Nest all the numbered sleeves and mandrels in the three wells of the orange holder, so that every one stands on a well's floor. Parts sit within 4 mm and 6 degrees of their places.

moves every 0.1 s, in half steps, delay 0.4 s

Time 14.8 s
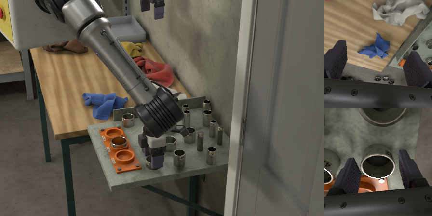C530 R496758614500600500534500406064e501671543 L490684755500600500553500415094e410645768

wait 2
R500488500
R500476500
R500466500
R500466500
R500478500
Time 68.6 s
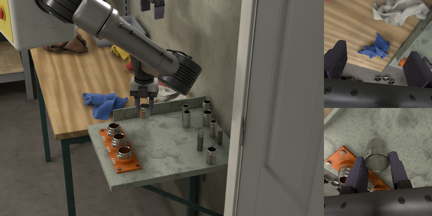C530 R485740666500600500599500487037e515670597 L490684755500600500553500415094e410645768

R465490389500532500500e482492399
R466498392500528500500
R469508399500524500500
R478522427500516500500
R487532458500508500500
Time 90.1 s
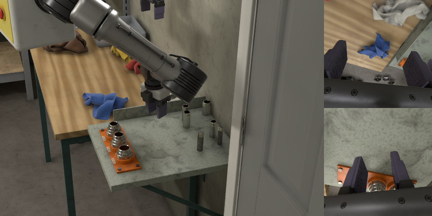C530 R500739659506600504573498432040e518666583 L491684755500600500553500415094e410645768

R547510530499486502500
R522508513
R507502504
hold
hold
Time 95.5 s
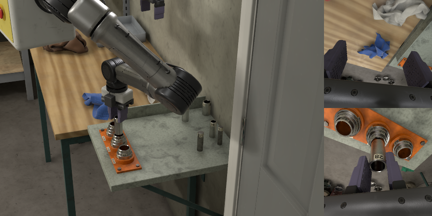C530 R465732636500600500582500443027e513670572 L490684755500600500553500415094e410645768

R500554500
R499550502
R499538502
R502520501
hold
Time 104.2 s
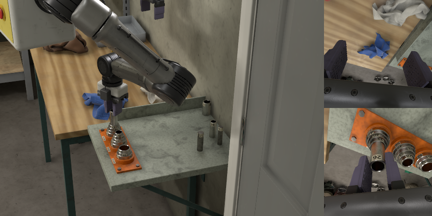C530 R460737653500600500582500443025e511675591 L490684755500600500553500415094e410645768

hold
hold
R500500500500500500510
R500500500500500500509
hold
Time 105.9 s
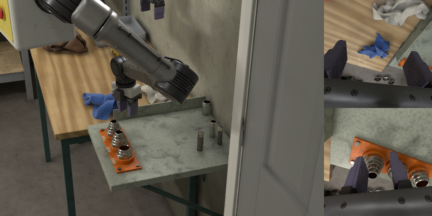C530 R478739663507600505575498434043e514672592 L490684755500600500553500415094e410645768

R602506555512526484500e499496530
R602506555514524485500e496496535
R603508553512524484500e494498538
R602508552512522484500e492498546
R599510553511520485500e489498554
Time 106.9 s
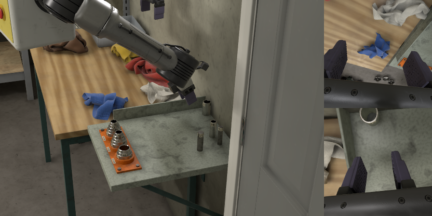C530 R529742691537592515541499409043e513669608 L490684755500600500553500415094e410645768

hold
hold
hold
hold
R499516502
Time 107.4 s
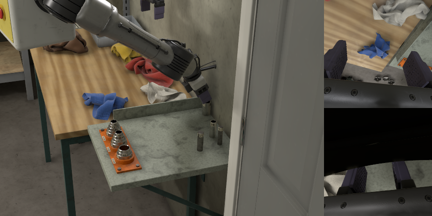C530 R541744697543589516534500406043e510668617 L490684755500600500553500415094e410645768

R499530502
R499536502
R500532500
R500520500
hold
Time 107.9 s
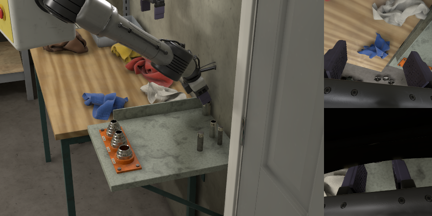C530 R541748697543589516534500406043e508670618 L491684755500600500553500415094e410645768

hold
R500500500500500500476
R500500500
hold
hold
hold
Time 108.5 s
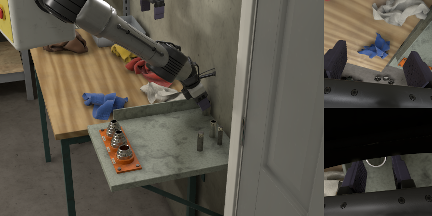C530 R541752697543589516534500406043e505671620 L490684755500600500553500415094e410645768

hold
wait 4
R500488500
R500476500
R503466499
R503466499
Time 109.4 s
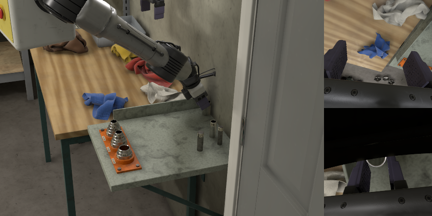C530 R541752697543589516534500406030e505671620 L490684755500600500553500415094e410645768

R500476500
hold
hold
hold
R486490487e514494480
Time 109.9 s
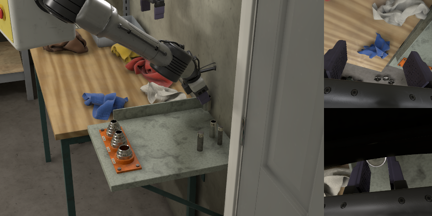C530 R541746697543589516534500406030e509670617 L490684755500600500553500415094e410645768

R468480467
R448478442
R431484423
R422486415e514506413
R420488414e509504417
R421488417e501508422
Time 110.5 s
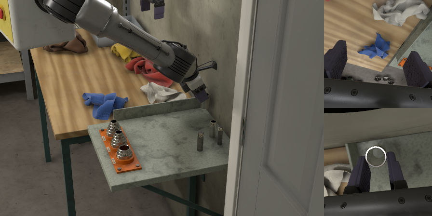C530 R538743694543589516534500406030e512669612 L490684756500600500553500415094e410645768

R419490416e495510425
R420492414e493508429
R422492415e489508431
R422490415e485508434
R419490416e482508436
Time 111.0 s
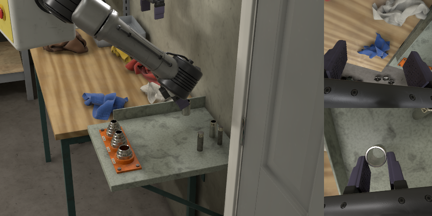C530 R516739671543589516534500406030e514671586 L490684755500600500553500415094e410645768

R419492416e480508440
R421492417e478508443
R424492416e473508443
R424494416e470508443
R421498417e468508444
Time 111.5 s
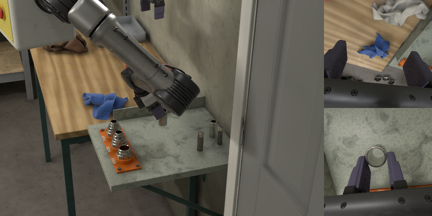C530 R495736648543589516534500406030e510673568 L490684755500600500553500415094e410645768

R425502422e466510450
R445512440e473508463
R465520461
R484516484
hold
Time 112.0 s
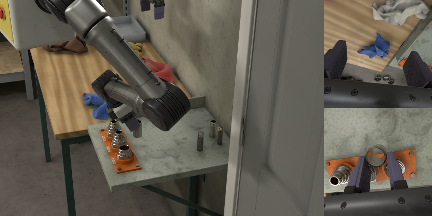C530 R477734627543589516534500406030e504675556 L490684755500600500553500415094e410645768

hold
hold
hold
R502504501
R504510500
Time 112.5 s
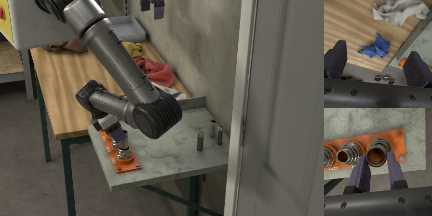C530 R468737618543589516534500406030e500676550 L490684755500600500553500415094e410645768

R503516499
R500522500
R500538500
R500548500e494512510
R500544500
R500530500
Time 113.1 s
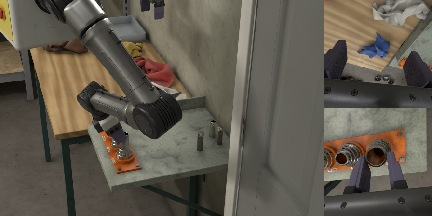C530 R469739618543589516534500406030e499676550 L490684755500600500553500415094e410645768

R500516500
hold
hold
R500504500499500502510
R500504500499500502509
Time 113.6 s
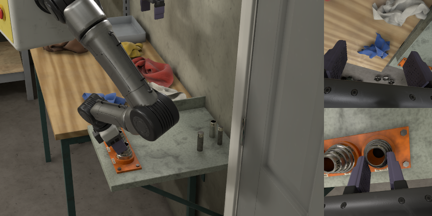C530 R468750618543589516534500406030e498679552 L490684755500600500553500415094e410645768

hold
hold
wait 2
R500494500
R503476502
R513456505500500500497
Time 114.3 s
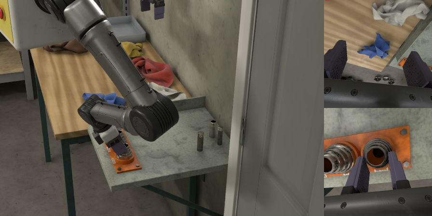C530 R468750618542589515534500406038e497679552 L490684755500600500553500415094e410646768

R540446519498500503500e532470500
R569448533497500505500e548458509
R590464548497500510500e551456516
R595480551496500511500e549458519
R598494550495500513500e544462523
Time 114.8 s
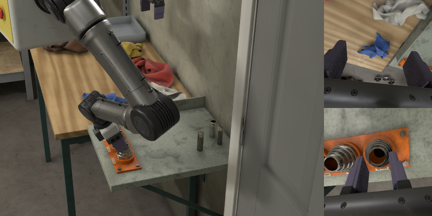C530 R470744619542590515534500406036e501676552 L490684755500600500553500415094e410645768

R600500551496500514500e541466529
R600502551496500514500e537468531
R598502550495500516500e534472536
R598502550494500515500e530474543
R598502550494500515500e526480547
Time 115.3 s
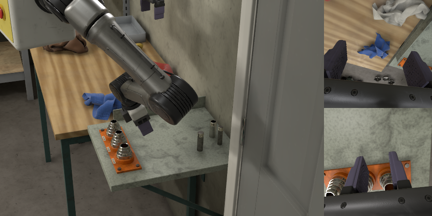C530 R494738632533594512534500406036e513665558 L490684755500600500553500415094e410645768

R598502550496500514500e524482551
R598504550496500514500e521486556
R596506549496500511500e517490563
R592506549497500510500
R573508538498500508500
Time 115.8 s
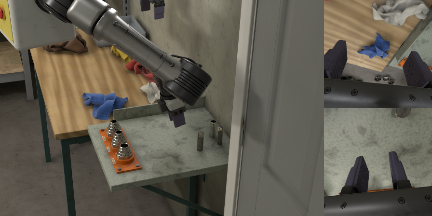C530 R518738644521598507534500406036e520660567 L491683755500600500553500415094e410645768

R550510525
R523510511499500502500
hold
hold
hold
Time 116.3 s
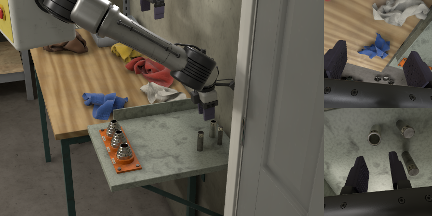C530 R542740657510599504534500406036e523658583 L491684756500600500553500415094e410645768

R500500500
hold
R500508500
R500522500
R498534499
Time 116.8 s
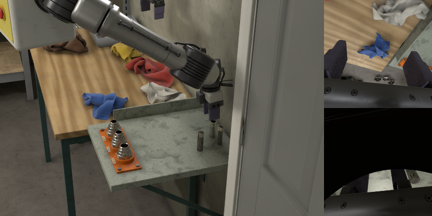C530 R545741658509600504534500406036e523659586 L490684755500600500553500415094e410645768

R501538498
R501530498
R500514500
hold
hold
R500500500500500500476
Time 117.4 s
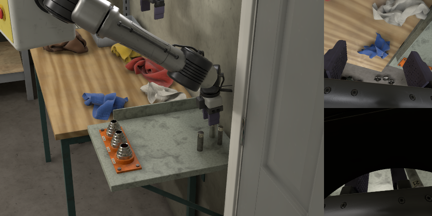C530 R545747658509600504534500406036e521662588 L490684755500600500553500415094e410645768

R500500500
hold
hold
hold
hold
hold
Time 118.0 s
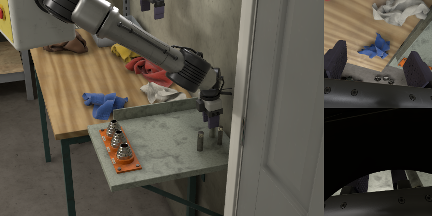C530 R545749658509600504534500406035e520663588 L490684755500600500553500415094e410645768

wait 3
R500488500
R500476500
R502466501e513478489
R500466500
R500476500
hold
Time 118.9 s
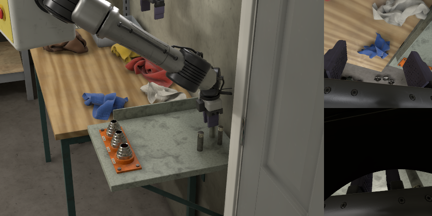C530 R545748658509600503534500406023e521662588 L490684755500600500553500415094e410645768

hold
hold
R483490493
R466480483
R440478468
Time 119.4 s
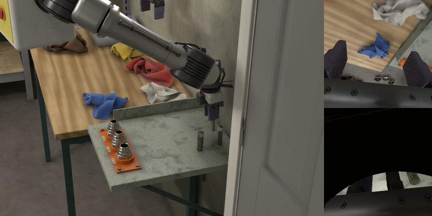C530 R545742658509600504534500406023e523659586 L490684755500600500553500415094e410645768

R420478458
R409480454e495494441
R409482454e493494448
R407484453e490498450
R406486450e488502454
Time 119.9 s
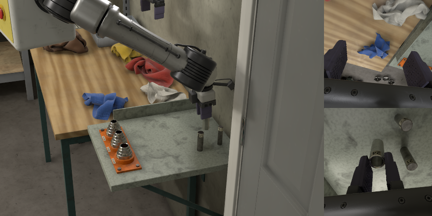C530 R534737652509599504534500406023e523658576 L491684755500600500553500415094e410645768

R406486450e486506457
R405486452e484508460
R407486453e482510464
R407486453e481512468
R407488453e479516472
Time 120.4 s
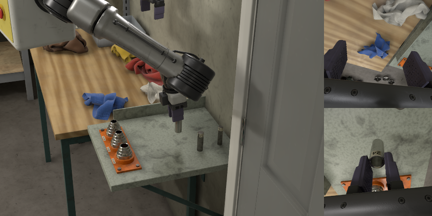C530 R511733640509599504534500406023e521657565 L490684755500600500553500415094e410645768

R407490453e477518475
R407494453
R414500457
R436510467
R459518479
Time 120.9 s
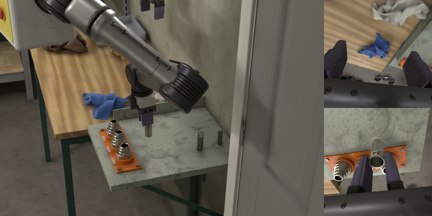C530 R484730626509599504534500406023e515661554 L490684755500600500553500415094e410645768

R483514490
hold
hold
hold
hold
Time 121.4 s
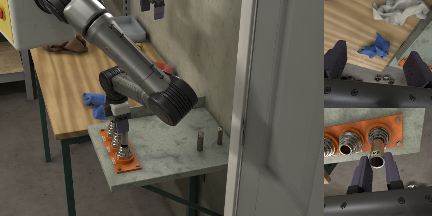C530 R469732618509600504534500406023e509666551 L490684755500600500553500415094e410645768

R502504501
R503510502
R502518501
R500526500e499504506
R500542500
R500554500
R498552499
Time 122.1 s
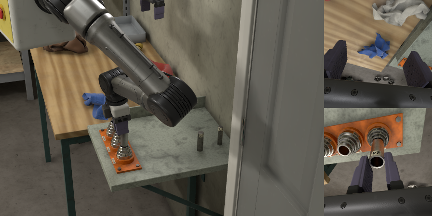C530 R470733619509600504534500406023e509667551 L490684755500600500553500415094e410645768

R500540500
R500522500
hold
hold
R500500500500500500510
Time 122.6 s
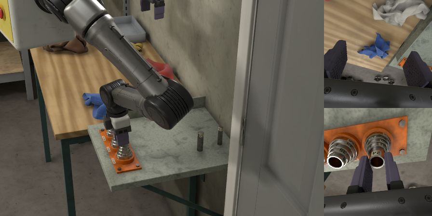C530 R470745618509600504534500406023e506671552 L490684755500600500553500415094e410645768

R500500500500500500509
hold
hold
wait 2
R504488500
R512468503
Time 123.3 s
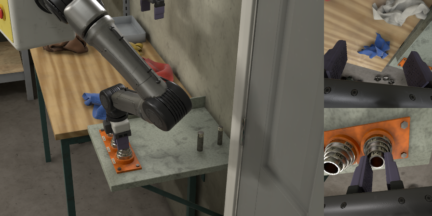C530 R470747619509599504534500406024e506671552 L490684755500600500553500415094e410645768

R536456509499500502500e528468500
R571460521e539456504
R600470528498500503500e539452504
R609482531497500505500e537454508
R610490529499500506500
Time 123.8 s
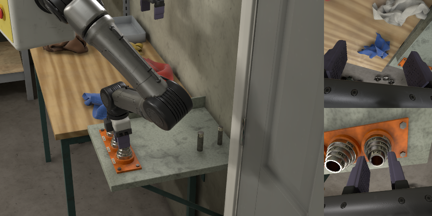C530 R471744619509599504534500406032e507670552 L490684755500600500553500415094e410645768

R612496530500500504500
R610498529498500503500
R609498531497500505500
R609500531499500506500e524480535
R609502531e522482538
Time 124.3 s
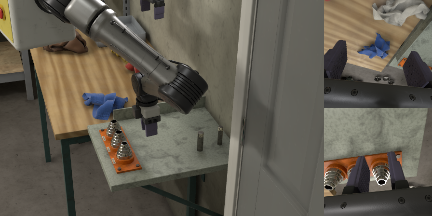C530 R495737626505600502534500406032e516658554 L490684755500600500553500415094e410645768

R595506528499500502500
R571510521499500502500
R542508511
R517504503
hold
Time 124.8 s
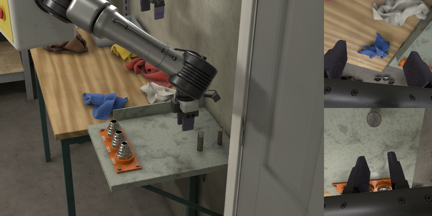C530 R524737634501600501534500406032e522653561 L491684755500600500553500415094e410645768

hold
hold
R500516500
R500532500
R500540500
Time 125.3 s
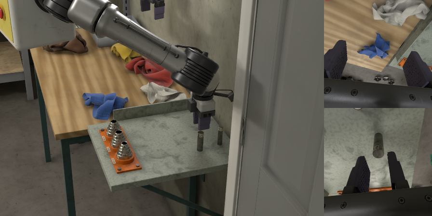C530 R535739637500600500534500406032e523653566 L490684755500600500553500415094e410645768

R500534500
R500520500
R500508500
hold
R498500499500500500477
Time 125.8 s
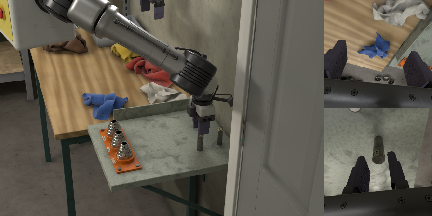C530 R535745637500600500534500406032e522657568 L490684755500600500553500415094e410645768

hold
hold
hold
hold
hold
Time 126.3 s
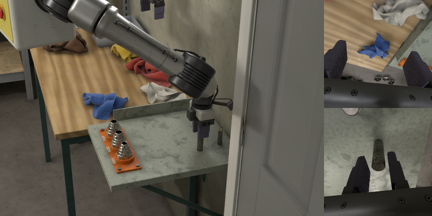C530 R535747637500600500534500406032e522657569 L490684755500600500553500415094e410645768

hold
hold
hold
hold
R500488500
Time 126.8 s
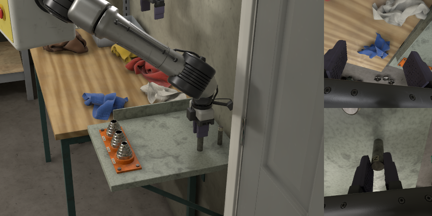C530 R535747637500600500534500406020e522657569 L490684755500600500553500415094e410645768

R500476500
R502466501
R502464501
R502474501
Re506490501
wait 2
R481488501
